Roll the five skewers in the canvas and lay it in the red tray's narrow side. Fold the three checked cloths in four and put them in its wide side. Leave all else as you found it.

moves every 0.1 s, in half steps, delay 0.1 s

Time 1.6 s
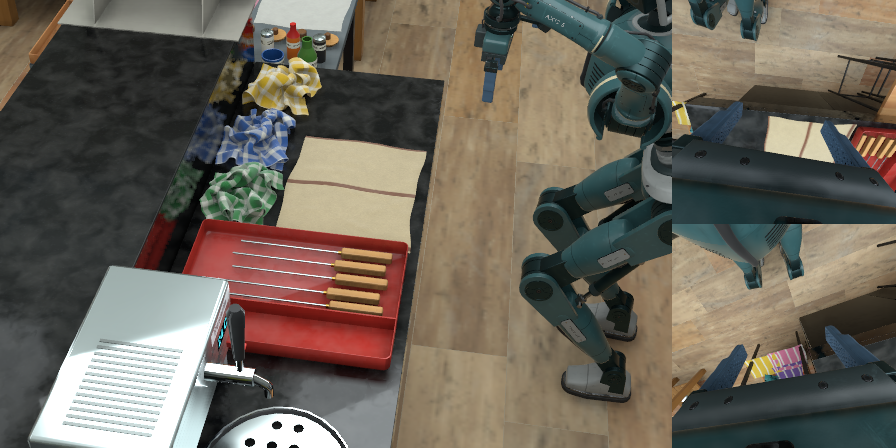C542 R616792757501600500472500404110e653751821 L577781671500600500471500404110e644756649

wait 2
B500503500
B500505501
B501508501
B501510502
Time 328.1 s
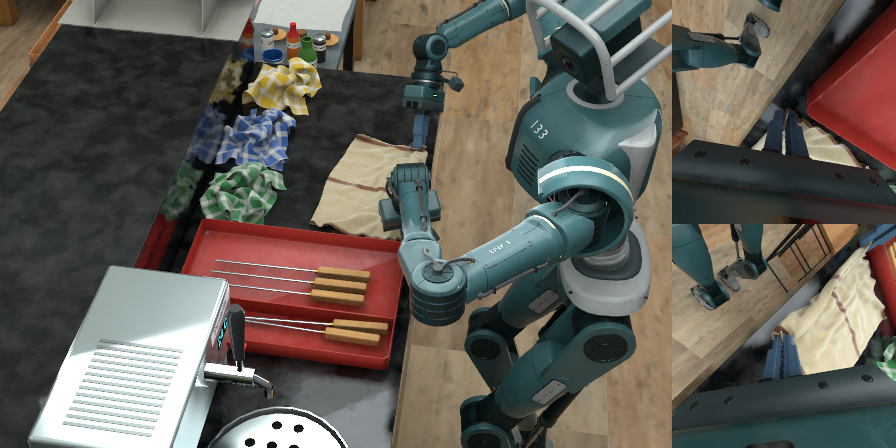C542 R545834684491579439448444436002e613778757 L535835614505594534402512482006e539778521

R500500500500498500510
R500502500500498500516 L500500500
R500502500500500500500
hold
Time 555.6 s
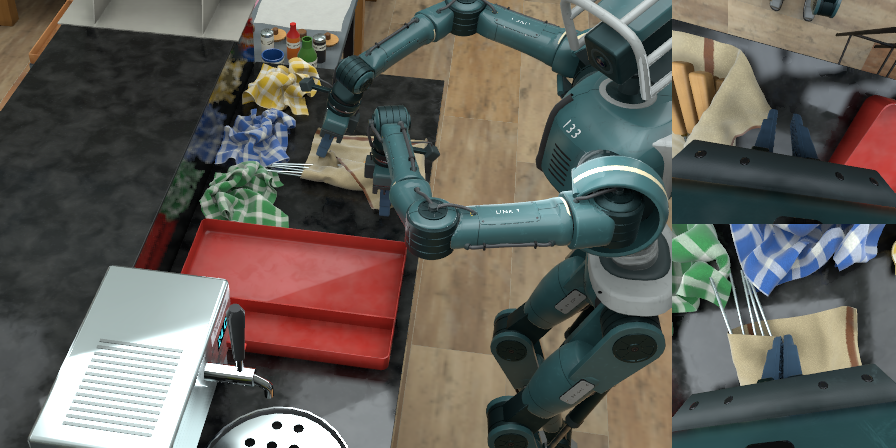C542 R492831674470595504514500599003e566768719 L524832632500600500485500401024e539778558

L508464498
L508464498
L506470499
L503484499
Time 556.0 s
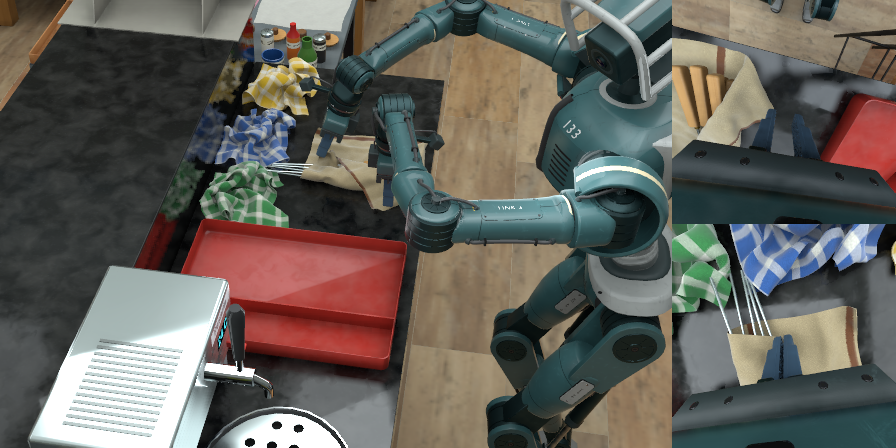C542 R492831674470595504514500599003e566768719 L526825631500600500485500401024e539774558

L500496500500500500503
L500500500
hold
hold
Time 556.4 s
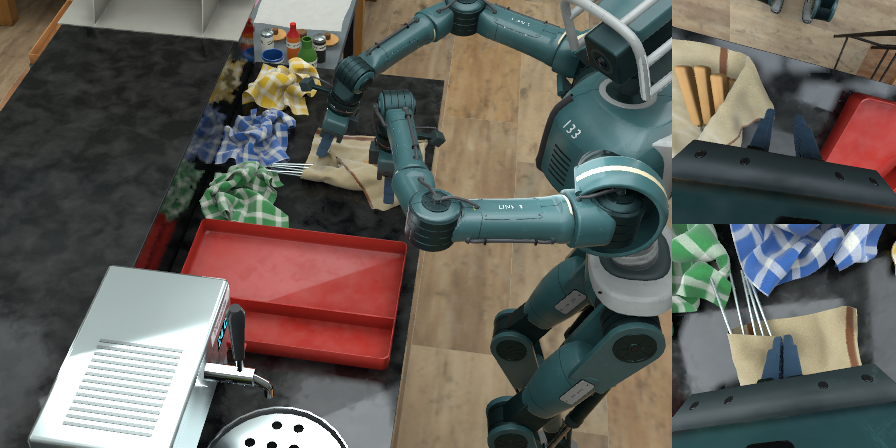C542 R492831674470595504514500599003e566768719 L526823631500600500485500401027e539773558

hold
L507500512500498500500
L515498525
L523496537500498500500
L526496544
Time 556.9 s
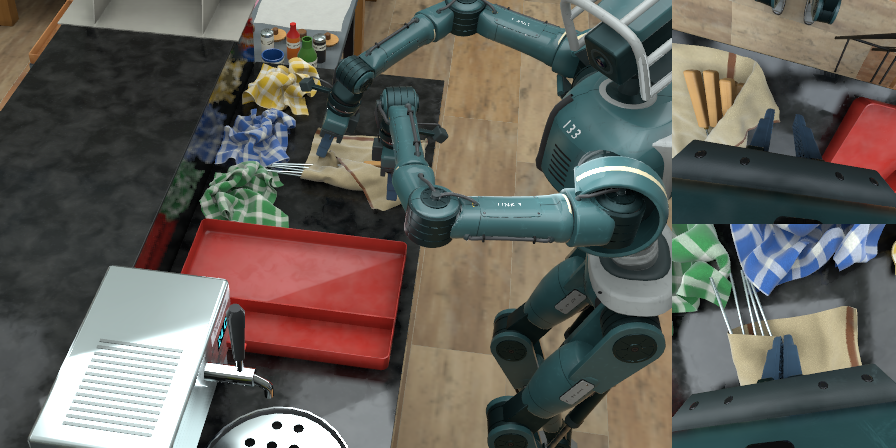C542 R492831674470595504514500599003e566768719 L528823635500600500486500401027e539773560

L528496548500498500500
L528496551500496500500
L527496550
L523498547500498500500
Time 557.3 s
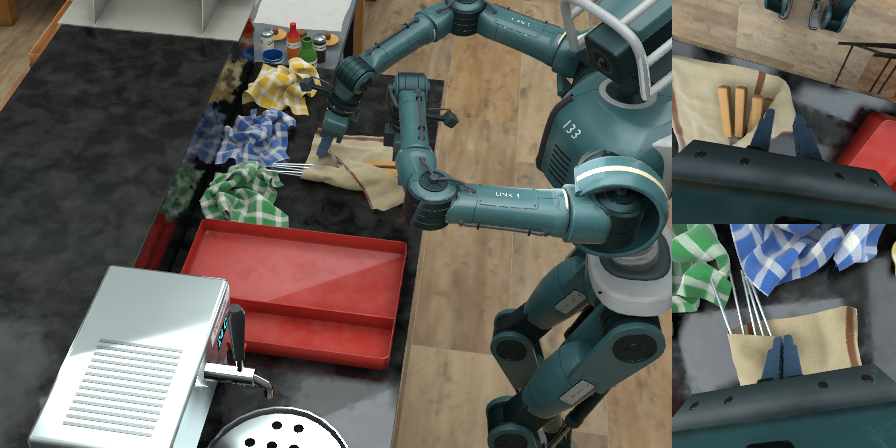C542 R492831674470595504514500599003e566768719 L534822646500600500488500401027e539772570

L519502547e507494543
L516506547500498500500
L516512547
L516516547502498501500
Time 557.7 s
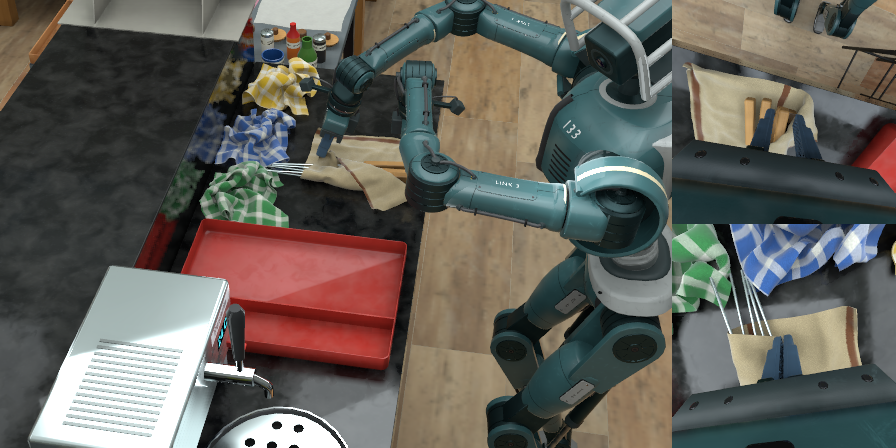C542 R492831674470595504514500599003e566768719 L538823657500600500490500401027e540771581

L513518545502498501500
L511518541500498500500
L511516534500498500500
L509512526502498501500
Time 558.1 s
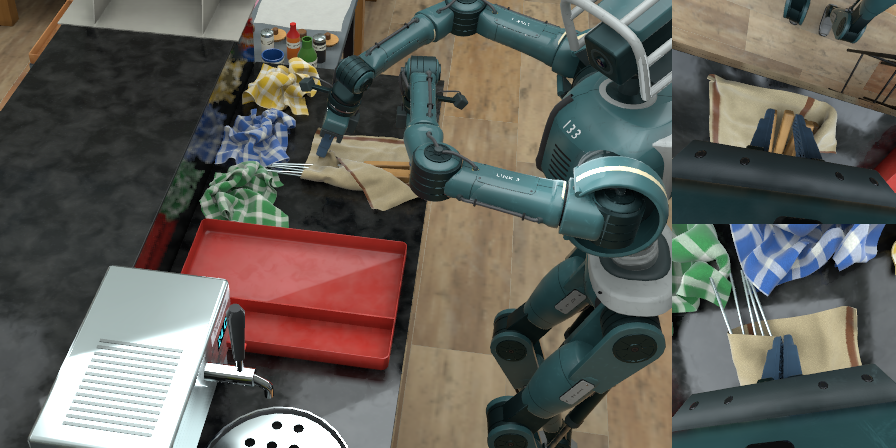C542 R492831674470595504514500599003e566768719 L541827666500600500491500400027e543774591

L504506515502498501500
hold
hold
hold
L499506502
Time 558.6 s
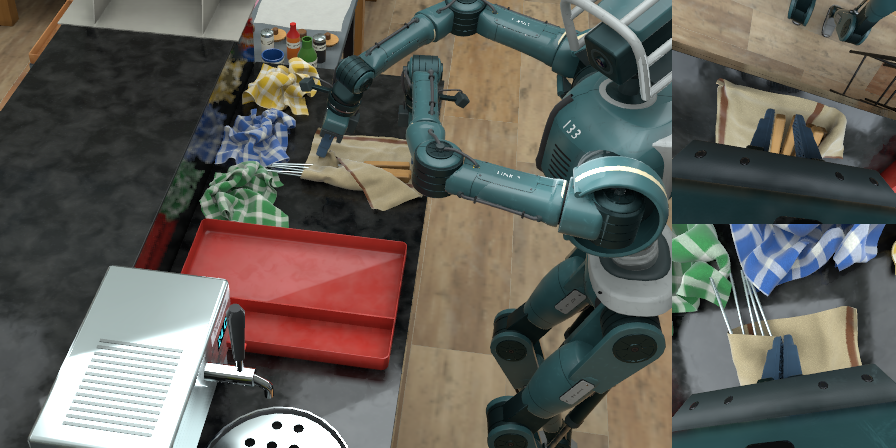C542 R492831674470595504514500599003e566768719 L542828669500600500492500400027e544775594

L501512503
L501520506500498500500
L500522507
L498524506
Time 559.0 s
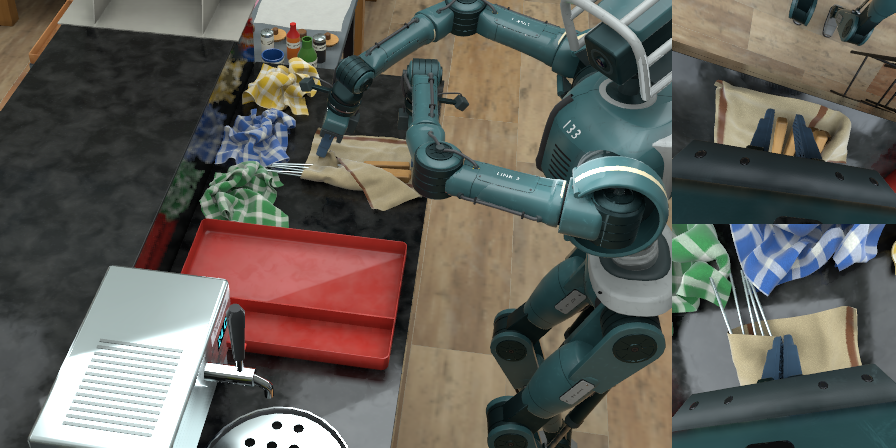C542 R492831674470595504514500599003e566768719 L542831670500600500493500400027e544776595

L499522504
L499518504500498500500
L499512504
L498506499
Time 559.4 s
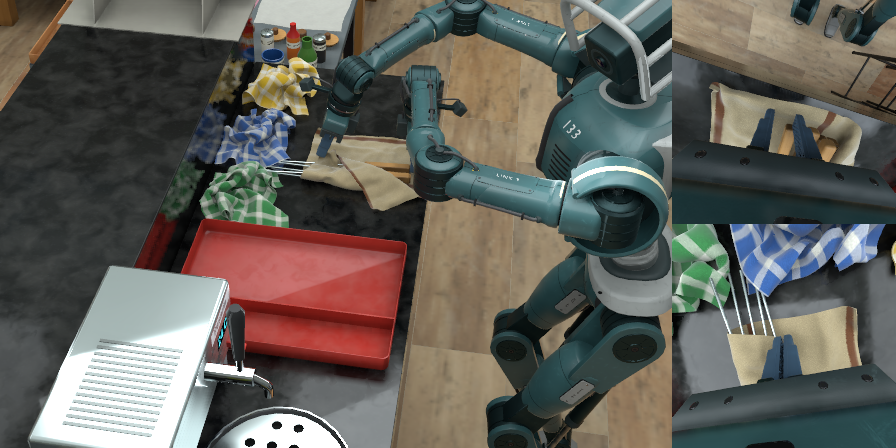C542 R492831674470595504514500599003e566768719 L542836671500600500494500400027e545779596

L498502496
L496500495e498492496
L496500495
L495500497
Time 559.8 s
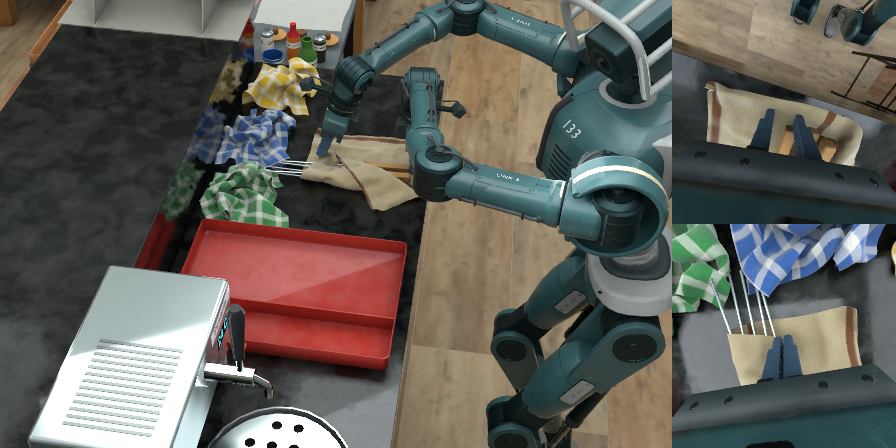C542 R492831674470595504514500599003e566768719 L541836670500600500494500400027e544778595

L491500499
L486500500
L483500500
L483500503
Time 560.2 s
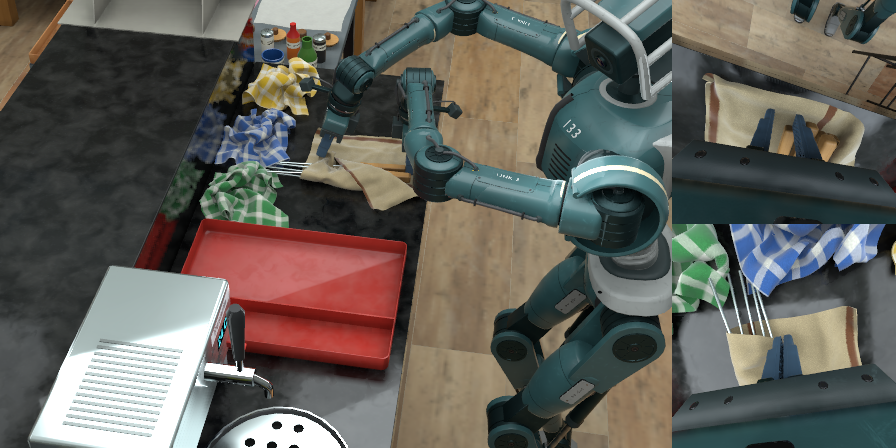C542 R492831674470595504514500599003e566768719 L539836670500600500494500400027e544778595

L483498503
L487500501
L490500500
hold
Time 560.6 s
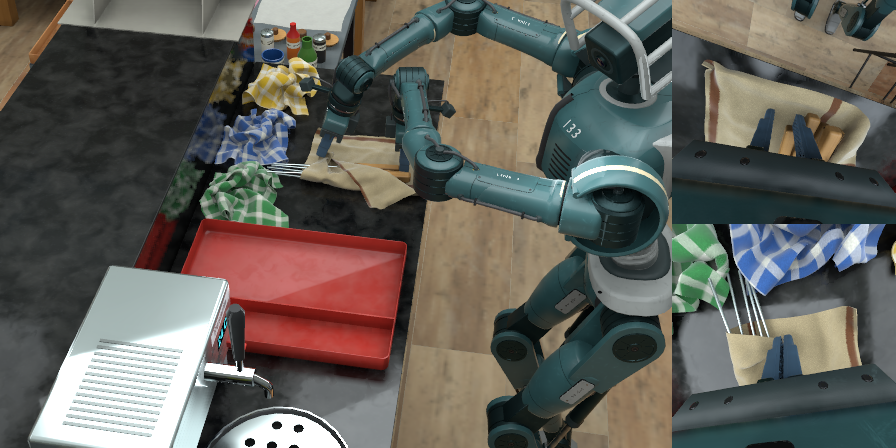C542 R492831674470595504514500599003e566768719 L536836670500600500494500400027e545778596

hold
L500500500500500500496
hold
hold
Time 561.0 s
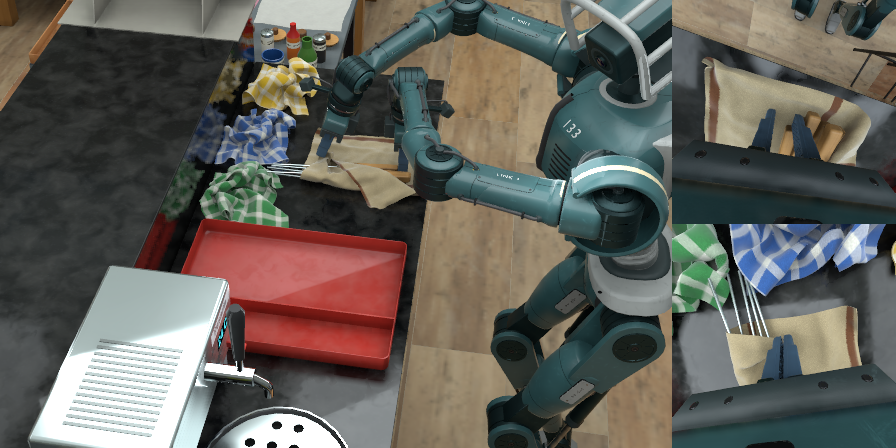C542 R492831674470595504514500599003e566768719 L535836670500600500494500400023e545778596

hold
L500500500500500500494
hold
L499500497500500500495
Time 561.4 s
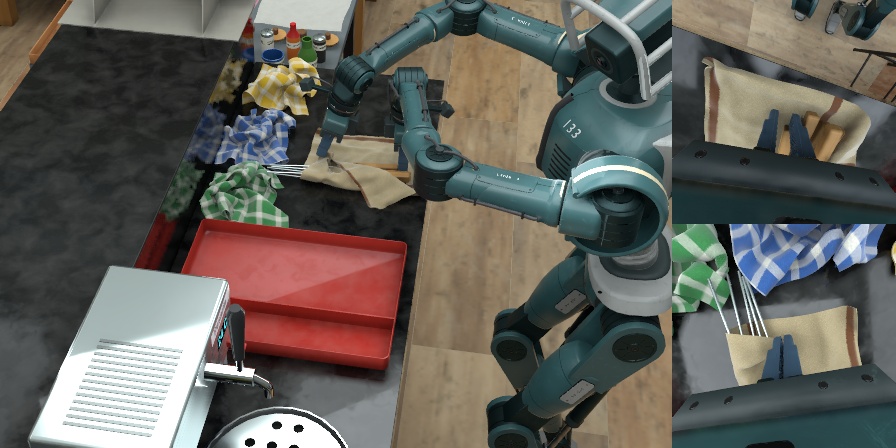C542 R492831674470595504514500599003e566768719 L535836670500600500494500400017e545778596

hold
hold
L500500500500500500496
hold
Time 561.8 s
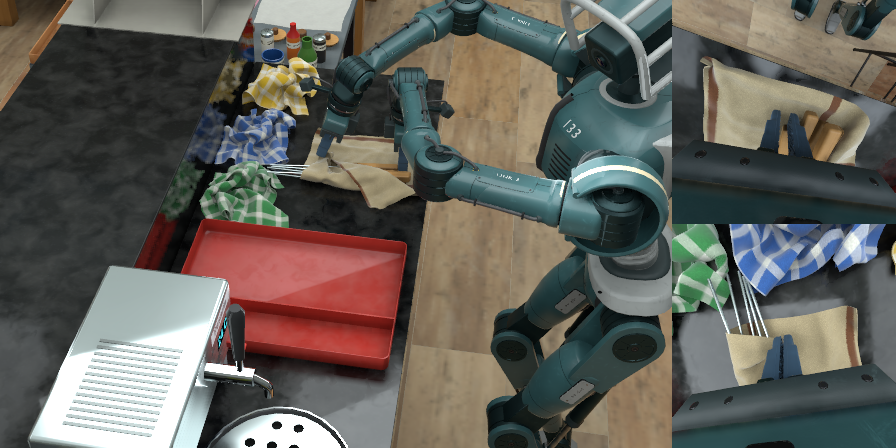C542 R492831674470595504514500599003e566768719 L535836670500600500494500400008e544778595

L500500500500500500494
hold
hold
hold
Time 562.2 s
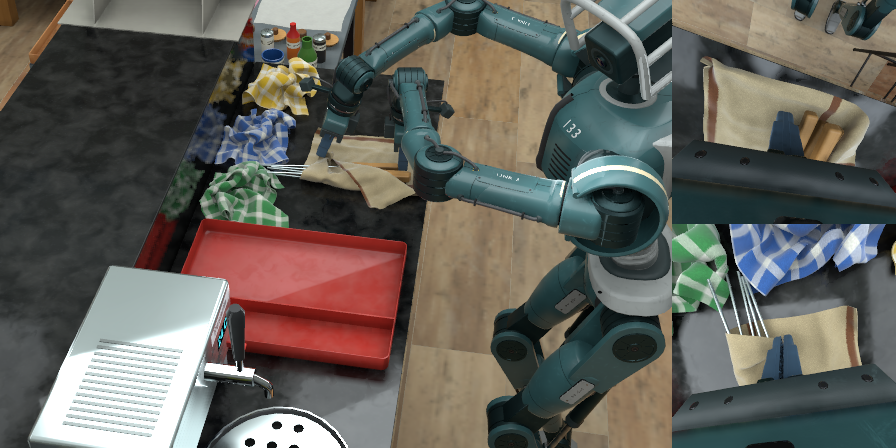C542 R492831674470595504514500599003e566768719 L535836670500600500494500400000e544778595

hold
L500492500500500500510
L502484501
L502478501
L502478501500500500508
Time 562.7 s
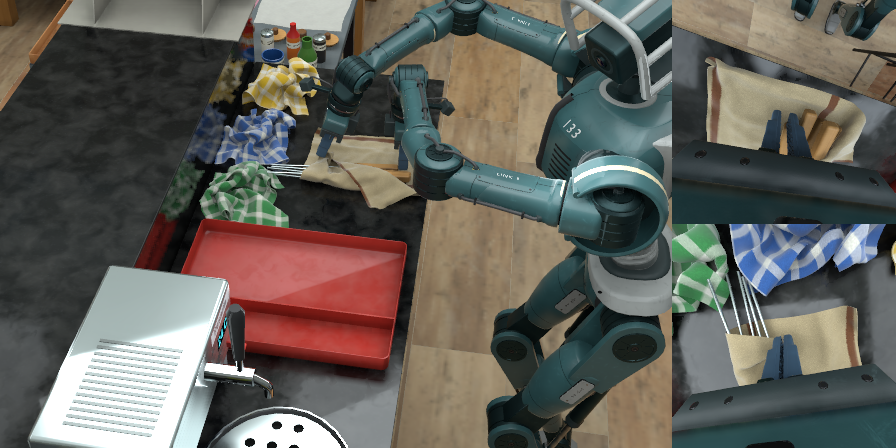C542 R492831674470595504514500599003e566768719 L535834670500600500494500400010e544778595

L499484502
L497488501500500500508
L496490499
L493492500500500500508
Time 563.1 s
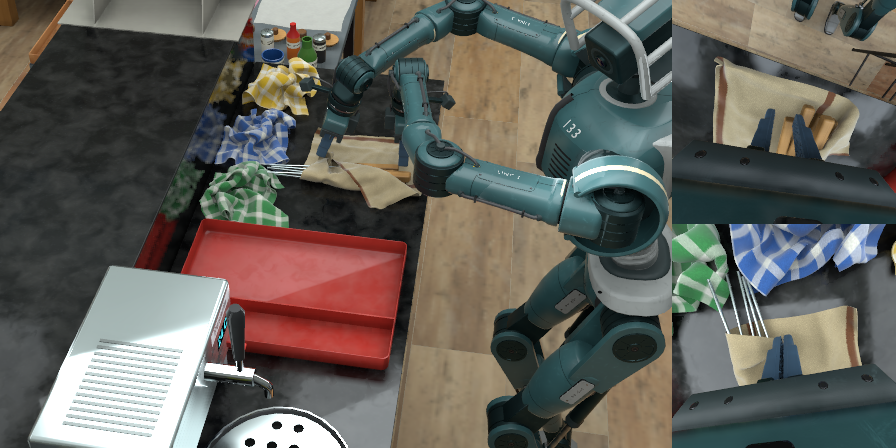C542 R492831674470595504514500599003e566768719 L535830670500600500494500400026e545776596

L494494501
L497496501
hold
hold
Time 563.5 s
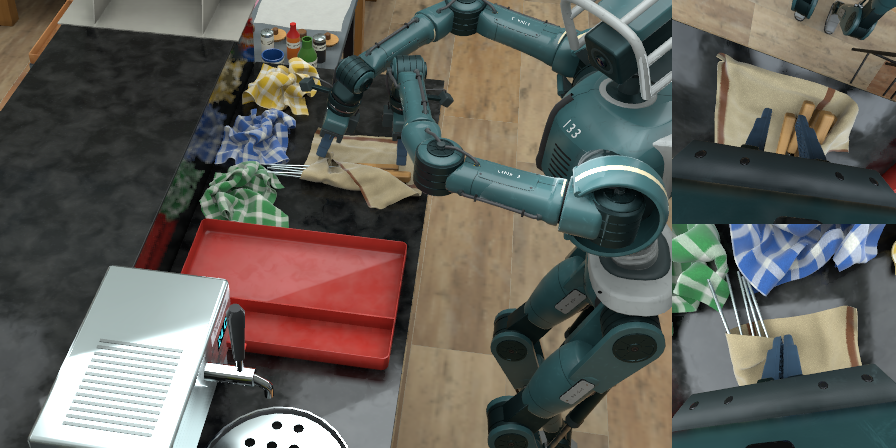C542 R492831674470595504514500599003e566768719 L534829670500600500494500400034e545775596

L498500499
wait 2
L505502503500506500500
L513506506500510500500
L514510507500512500500
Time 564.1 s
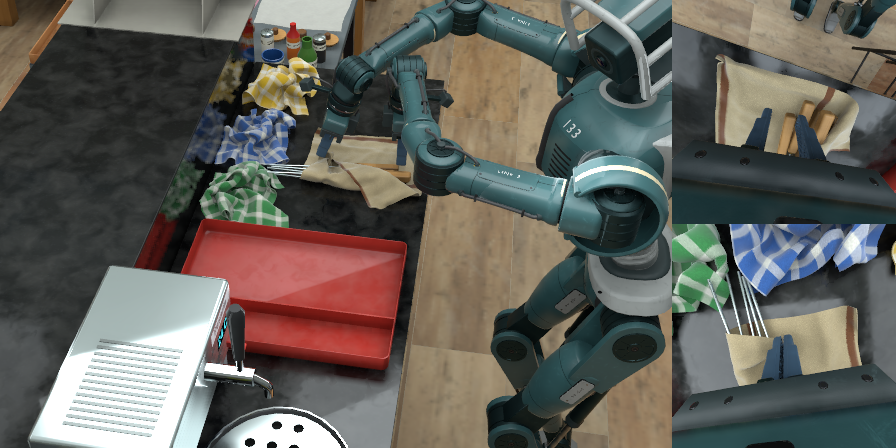C542 R492831674470595504514500599003e566768719 L534829670500600500491500400034e545775596

L511512505500510500500
L506514502500506500500
L502516501
L500516500
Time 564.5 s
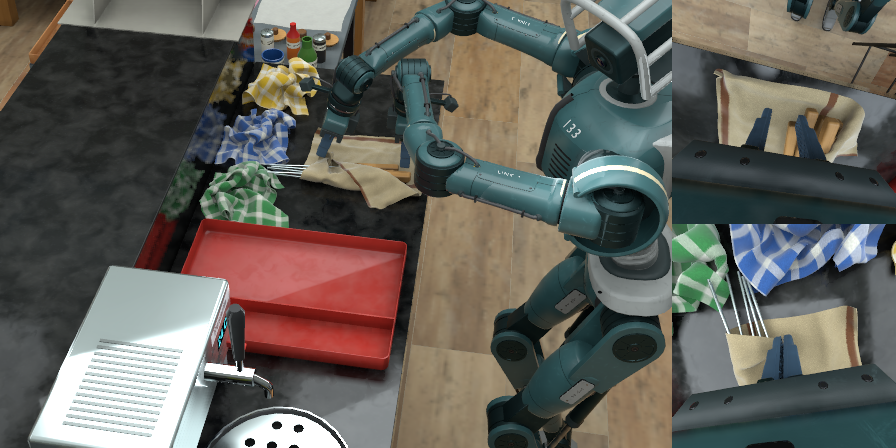C542 R492831674470595504514500599003e566768719 L537832671500600500485500401034e545777597

L500516500
L500514500
L500512500
hold
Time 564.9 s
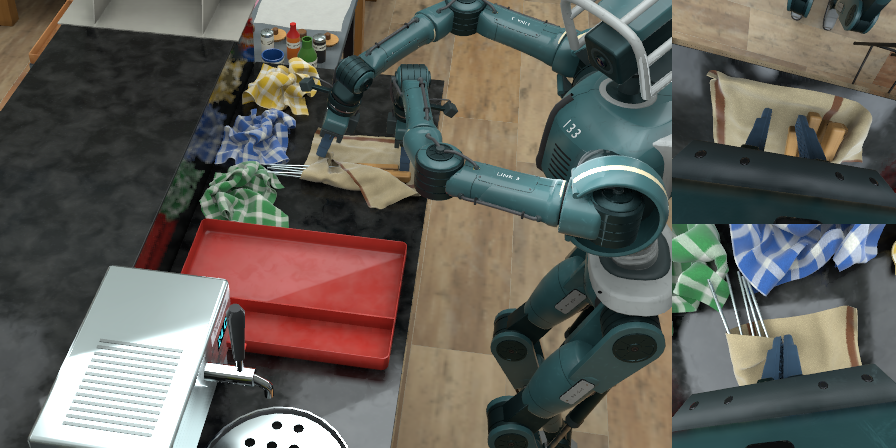C542 R492831674470595504514500599003e566768719 L537835671500600500485500401034e545779597

hold
L498498499
L498498496
L500500493
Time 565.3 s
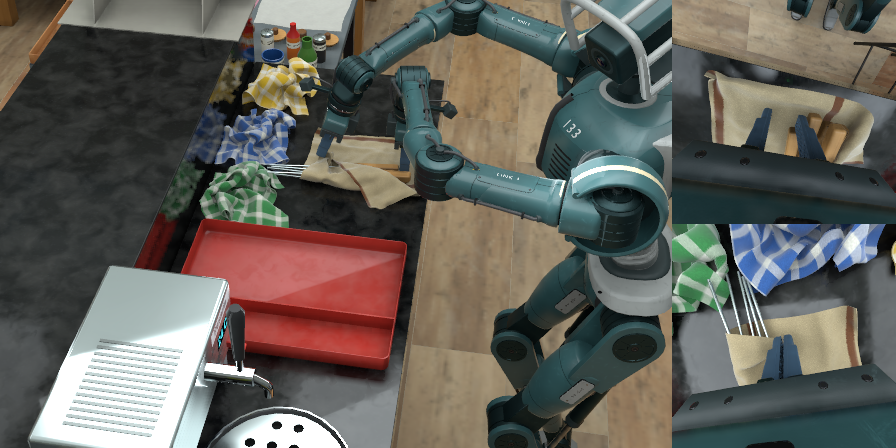C542 R492831674470595504514500599003e566768719 L536836671500600500486500401034e545779597

L500500490
L500500490e496494492
L497500491e496490492
L498500492e497498491
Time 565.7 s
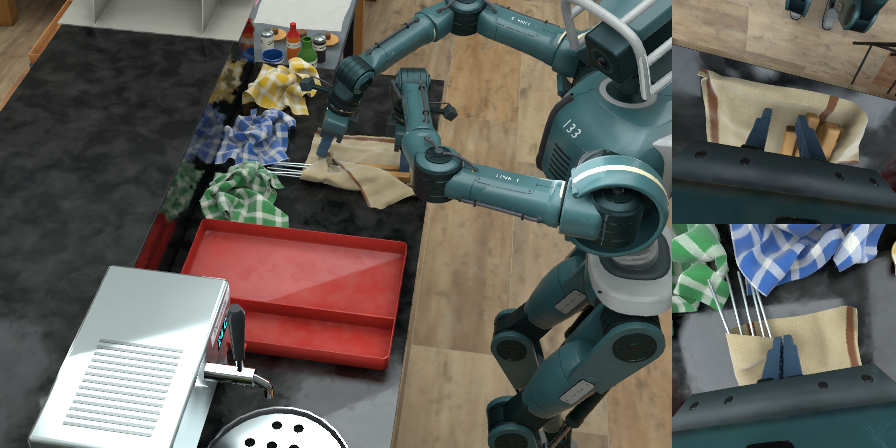C542 R492831674470595504514500599003e566768719 L536836669500600500485500401034e544778595

L498500492e497502491
hold
hold
hold
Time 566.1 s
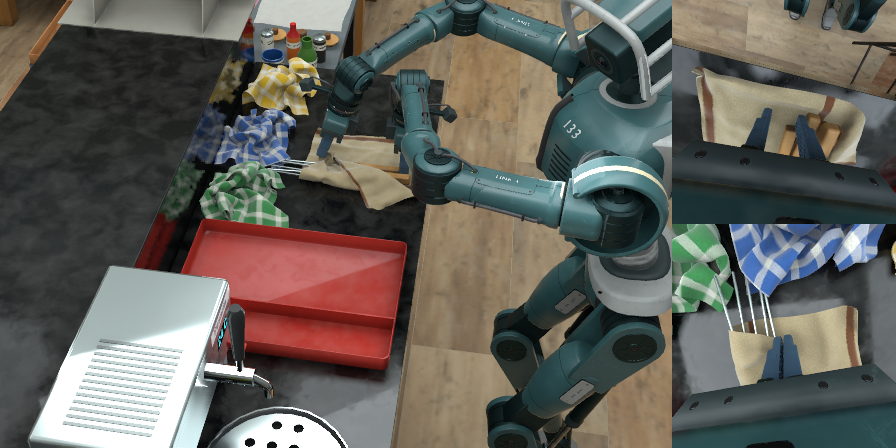C542 R492831674470595504514500599003e566768719 L536836668500600500485500401034e544778593

hold
hold
hold
hold
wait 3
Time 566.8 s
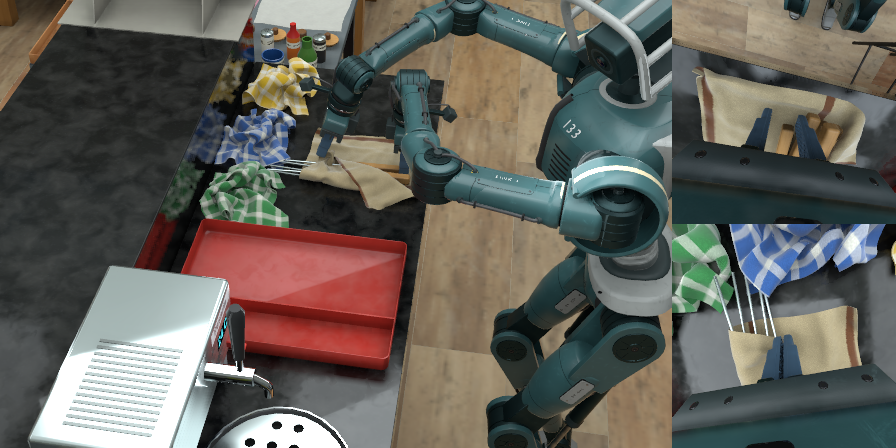C542 R492831674470595504514500599003e566768719 L536836668500600500486500401034e544778593

hold
L502496501
L506492502
L508488503
L506484502500500500504
L503476499
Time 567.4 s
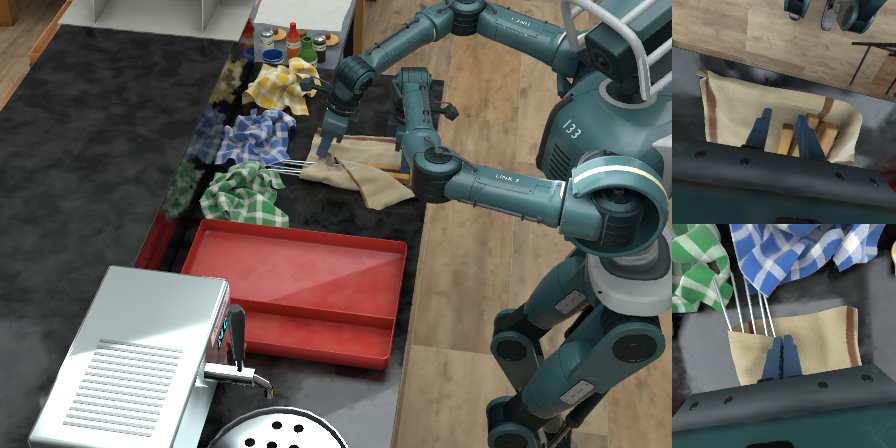C542 R492831674470595504514500599003e566768719 L537834668500600500486500401034e544777593

L502470497500500500504
L502470494
L500476490500500500507
L497484483
